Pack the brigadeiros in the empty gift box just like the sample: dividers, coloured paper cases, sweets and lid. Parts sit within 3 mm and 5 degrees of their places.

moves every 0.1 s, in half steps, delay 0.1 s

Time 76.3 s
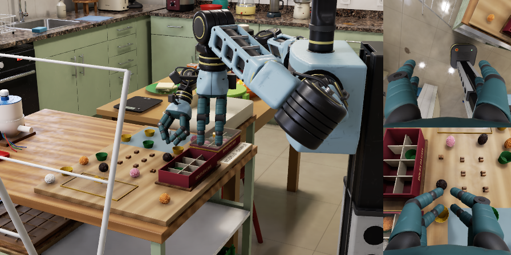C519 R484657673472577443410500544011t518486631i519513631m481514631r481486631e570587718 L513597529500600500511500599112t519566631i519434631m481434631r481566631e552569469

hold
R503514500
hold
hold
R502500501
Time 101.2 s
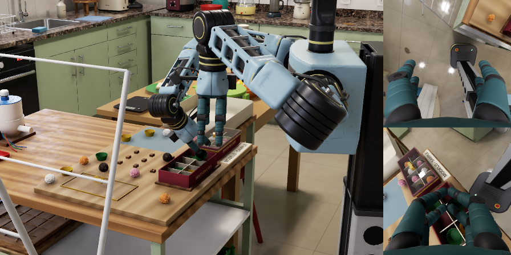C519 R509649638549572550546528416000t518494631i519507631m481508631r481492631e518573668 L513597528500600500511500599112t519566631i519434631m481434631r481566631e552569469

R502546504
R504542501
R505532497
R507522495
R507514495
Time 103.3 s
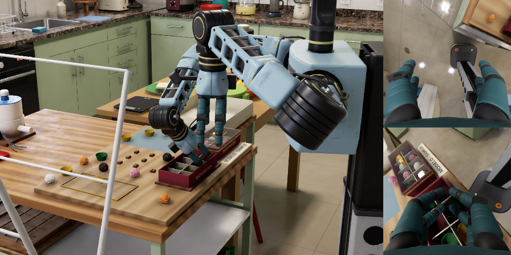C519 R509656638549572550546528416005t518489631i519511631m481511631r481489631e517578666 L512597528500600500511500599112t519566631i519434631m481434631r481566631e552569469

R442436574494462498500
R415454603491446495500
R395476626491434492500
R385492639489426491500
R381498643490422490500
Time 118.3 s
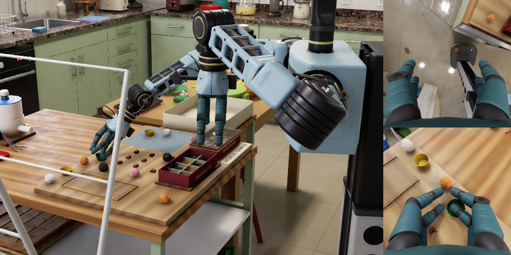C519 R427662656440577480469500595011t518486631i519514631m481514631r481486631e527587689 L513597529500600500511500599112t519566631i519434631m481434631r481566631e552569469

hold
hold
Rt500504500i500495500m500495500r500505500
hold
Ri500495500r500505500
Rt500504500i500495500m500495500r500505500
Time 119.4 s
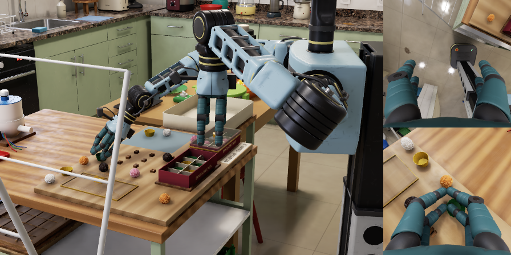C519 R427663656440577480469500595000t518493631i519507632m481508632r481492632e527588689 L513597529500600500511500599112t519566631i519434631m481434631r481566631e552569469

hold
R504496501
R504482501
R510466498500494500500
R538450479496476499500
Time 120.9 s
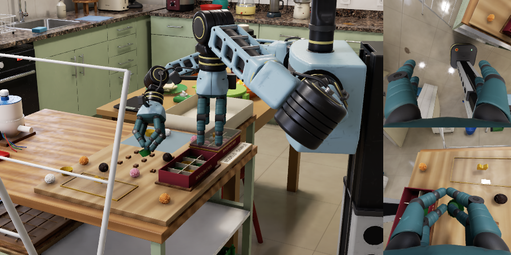C519 R472645629496576435404516525000t518492631i519505631m481508631r481493631e539589702 L513597529500600500511500599112t519566631i519434631m481434631r481566631e552569469

R639498410497404482500e446508443
R609516432497426485500e456510450
R573530456499452489500
R539528478
R518516491500488497500
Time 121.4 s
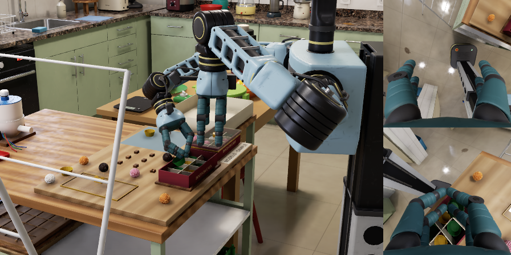C519 R497645613540572443409526469000t518492631i519505631m481508631r481493631e531590694 L512597528500600500511500599112t519566631i519434631m481434631r481566631e552569469

hold
R504502501
hold
hold
hold
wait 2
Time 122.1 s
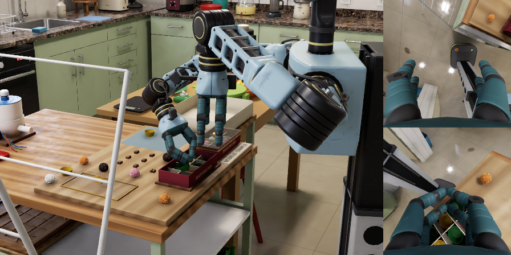C519 R499648612544572446411527465000t518492631i519505631m481508631r481493631e530591692 L513597529500600500511500599112t519566631i519434631m481434631r481566631e552570469

hold
R505506504
R508514506
R508530506
R507542504
R504544501
R502540501
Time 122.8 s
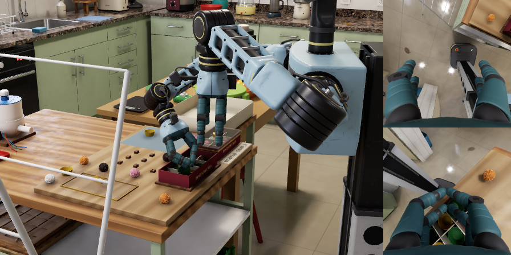C519 R499652613544572446411528465000t518492631i519505631m481508631r481493631e530593693 L513597529500600500511500599112t519566631i519434631m481434631r481566631e552570469

R498532499
R497524497
R497514497
hold
hold
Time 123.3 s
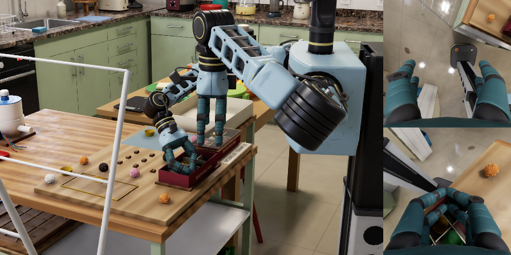C519 R499658612544572446411528465000t518492631i519505631m481508631r481493631e530596691 L512597528500600500511500599112t519566631i519434631m481434631r481566631e552570469

hold
hold
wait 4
R502500501t500501500i500498499m500497499r500503499
Rt500499500i500501499m500500499r500500499
Rt500498500i500504500m500502500r500497500
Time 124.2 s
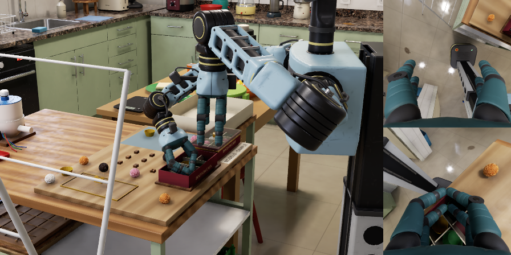C519 R499658612544572446411527465000t518492631i519506631m481508631r481493631e529596691 L513597529500600500511500599112t519566631i519434631m481434631r481566631e552570469

Rt500497500i500505500m500503500r500496500
Rm500503500
hold
hold
hold
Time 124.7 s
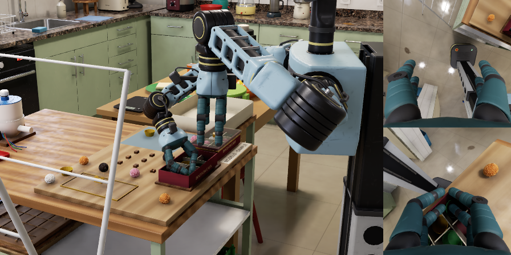C519 R499658612544572446411527465005t518489631i519510631m481511631r481489631e529596691 L512597528500600500511500599112t519566631i519434631m481434631r481566631e552570469

R502490501
R502474501
R496452517499508502500
R485434547499520504500
R467434590499538507500e559464570
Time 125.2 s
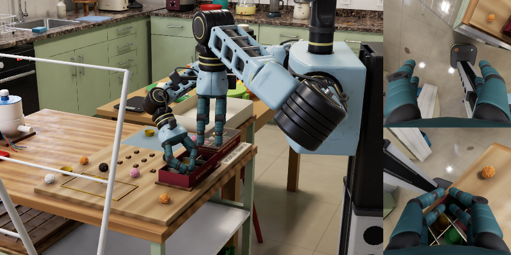C519 R498654613542572445410527466006t518489631i519511631m481511631r481489631e530595692 L512597528500600500511500599112t519566631i519434631m481434631r481566631e552570469

R453452629500554510500e582470583
R444474656500566510500e594476583
R438492669501572511500e601486576
R435500675503576513500e594490562
R434502674504576514500e588494550
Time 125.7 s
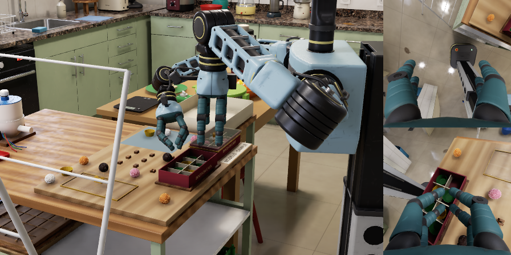C519 R487647639513574434402521504006t518489631i519511631m481511631r481489631e545590707 L513597529500600500511500599112t519566631i519434631m481434631r481566631e552569469

R434504674505576512500e577494538
R434504674508576512500e562494528
R434504674510576510500e553494521
R434504674510576510500e543496514
R432504673511578509500e526496509
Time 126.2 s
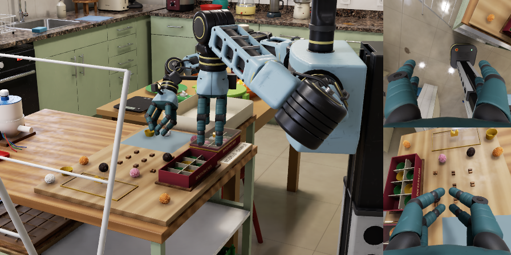C519 R472648674473576440416512553006t518489631i519511631m481511631r481489631e560588715 L513597529500600500511500599112t519566631i519434631m481434631r481566631e552569469

R431506671512578510500
R432510667514576509500
R433516663515574507500
R443524637512564505500
R457530602510548503500
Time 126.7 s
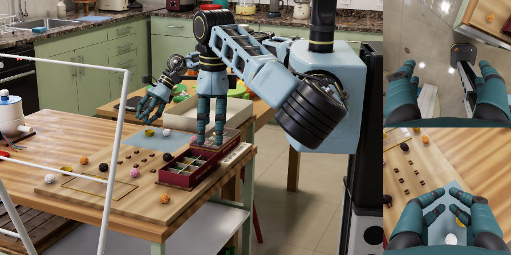C519 R458650708445577467452503588006t518489631i519511631m481511631r481489631e563588716 L513597529500600500511500599112t519566631i519434631m481434631r481566631e552569469

R475528562506530502500
R487518531504516501500
hold
hold
hold
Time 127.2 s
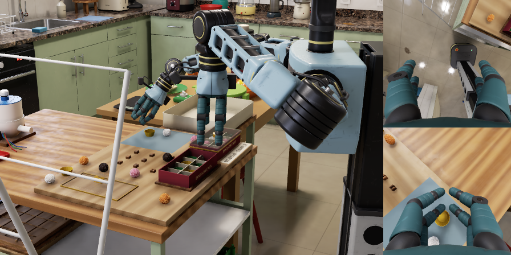C519 R454654719440578480468500595006t518489631i519511631m481511631r481489631e559590714 L513597529500600500511500599112t519566631i519434631m481434631r481566631e552569469

hold
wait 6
R501498496
hold
hold
hold
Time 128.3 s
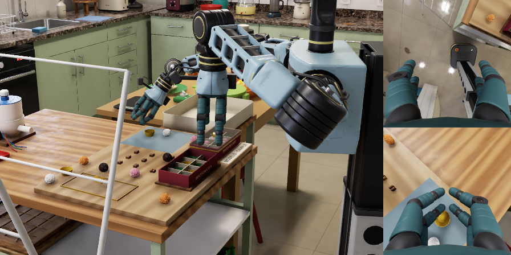C519 R453654718440578480468500595006t518489631i519511631m481511631r481489631e559590714 L513597529500600500511500599112t519566631i519434631m481434631r481566631e552569469

hold
R510504503t500497500i500503500m500503500r500497500
R521512509
R531526516
R537538518
R530542514
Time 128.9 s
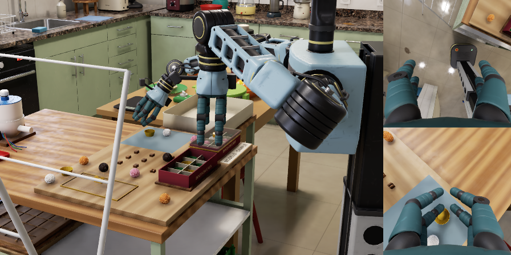C519 R456656719440578480468500595011t518486631i519513631m481514631r481486631e560590715 L513597529500600500511500599112t519566631i519434631m481434631r481566631e552569469

R519540508
R509528502
hold
hold
hold
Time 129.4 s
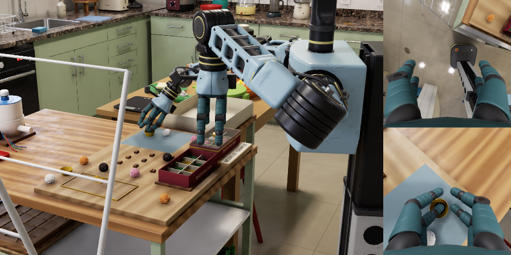C519 R459663721440578480468500595011t518486631i519514631m481514631r481486631e562592715 L512597529500600500511500599112t519566631i519434631m481434631r481566631e552569469

R503498500
hold
Rt500504500i500495500m500495500r500505500
hold
Rt500504500r500505500
Rt500504500i500495500m500495500r500505500
Rt500504500i500495500m500495500r500505500
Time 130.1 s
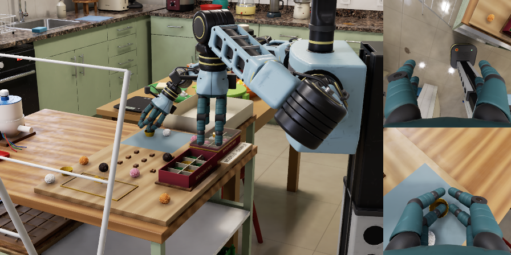C519 R459663722440578480468500595003t518490631i519509631m481510631r481491631e562593715 L513597529500600500511500599112t519566631i519434631m481434631r481566631e552569469

Rt500504500i500495500m500495500r500505500
Ri500499500m500499499r500502499
Rt500501499i500497498m500496498r500504498
hold
hold
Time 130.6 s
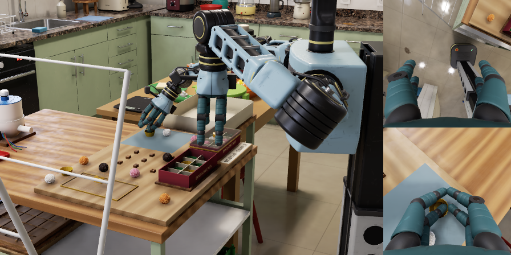C519 R459663722440578480468500595000t518493631i519506631m481508631r481493632e562593715 L513597529500600500511500599112t519566631i519434631m481434631r481566631e552569469

R501496498
R503480497i500498499
R505462488502500501500
R512448451503500503500
R524444405507502504500
R535448360511502506500
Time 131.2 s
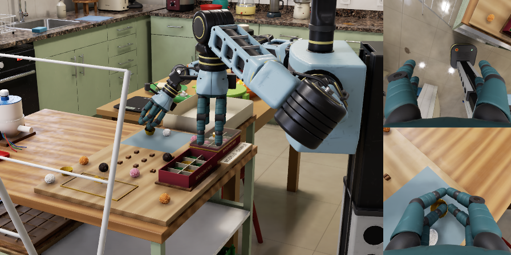C519 R459659720440578481469499595000t518492631i519506630m481508631r481493631e564591716 L512597529500600500511500599112t519566631i519434631m481434631r481566631e552569469

R541454331512502507500
R544460315512502507500e522482508
R545464311512502507500
R544466308512502507500
R546468310512502507500
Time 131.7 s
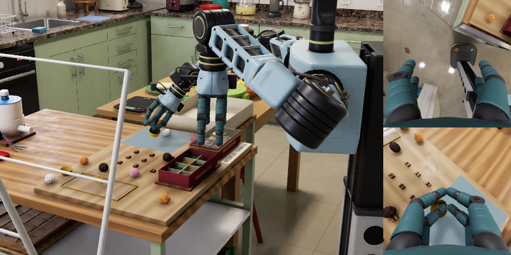C519 R467650689437577489471490595000t518492631i519506630m481508631r481493631e571586718 L513597529500600500511500599112t519566631i519434631m481434631r481566631e552569469

R545466311511502509500
R545466311511502509500e399500465
R546468312512502507500e374496448
R545470314512502507500e355496424
R545484317512502507500e346504398
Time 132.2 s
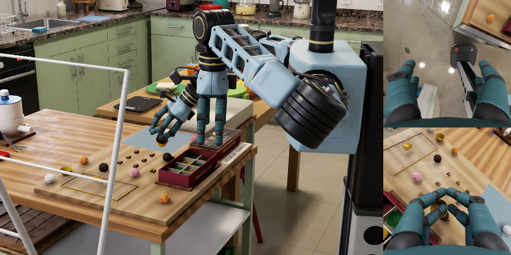C519 R475644652434575496472480594000t518492631i519506630m481508631r481493631e557586713 L513597529500600500511500599112t519566631i519434631m481434631r481566631e552569469

R544502328512502507500
R534522368
R525534414505500504500
R516530456
hold
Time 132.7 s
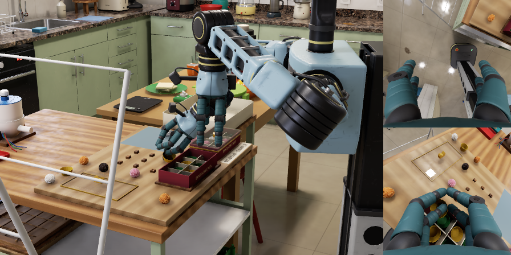C519 R482645621431572503475472593000t518492631i519506630m481508631r481493631e531589694 L512597528500600500511500599112t519566631i519434631m481434631r481566631e552569469

hold
hold
hold
hold
hold
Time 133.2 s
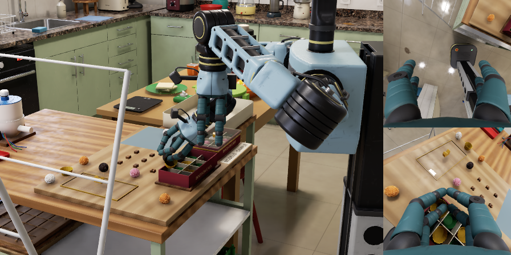C519 R483647619430572503474472593000t518492631i519506630m481508631r481493631e529591692 L513597529500600500511500599112t519566631i519434631m481434631r481566631e552569469

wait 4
R502500504
hold
R502500504
hold
hold
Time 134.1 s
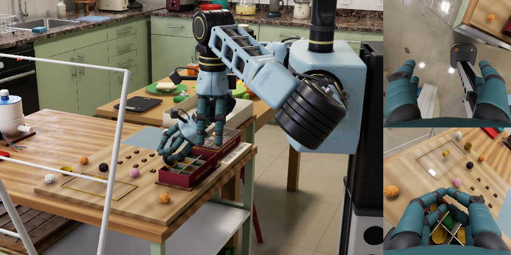C519 R483648619430572502474472592000t518492631i519506630m481508631r481493631e530591692 L513597528500600500511500599112t519566631i519434631m481434631r481566631e552569469

R502506507
R504514511
R504528511
R504540508
R505546504
R503542500
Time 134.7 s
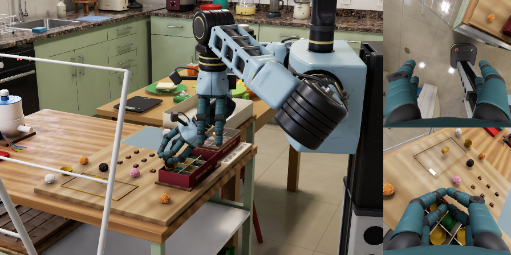C519 R483651621430572503474472593000t518492631i519506630m481508631r481493631e530592693 L513597528500600500511500599112t519566631i519434631m481434631r481566631e552569469

R503534497
R502524494
R502514494
hold
hold
